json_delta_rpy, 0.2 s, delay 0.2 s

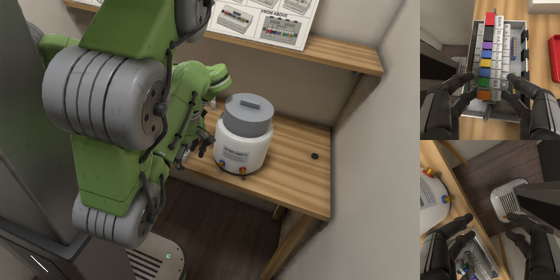R 192 -189 917, 0 0 -100, -92 38 0, 58, tips 19 -37 146, 18 37 146, -18 37 147, -18 -37 146. L 353 -73 866, -10 49 -87, 100 6 -7, 58, tips 18 37 146, 18 -36 147, -18 -30 149, -18 26 148. Base. Camera -254 -379 1442, 70 20 -68, 35 -93 8

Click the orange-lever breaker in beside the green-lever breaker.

{"right": {"position": {"x": 0.3, "y": -0.2, "z": -0.1}}, "left": {"position": {"x": 0.6, "y": -0.7, "z": 3.8}}}
